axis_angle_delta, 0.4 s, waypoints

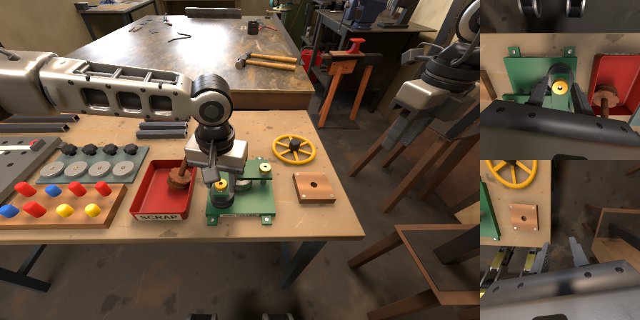R 419 -324 982, 0 0 -100, 29 -96 0, 36. L 385 43 882, 0 0 -100, 22 98 0, 44. Base. Head 0 46. Camera 121 0 1232, 70 0 -72, 0 -100 0

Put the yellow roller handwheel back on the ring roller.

right position: 3.0 2.6 -1.2; rotation: 0.01 -0.01 -1.00 4.2; gripper: 4.6
left position: 0.1 0.2 3.9
base: 0.0 0.0 0.0
head: 0.1 -0.2
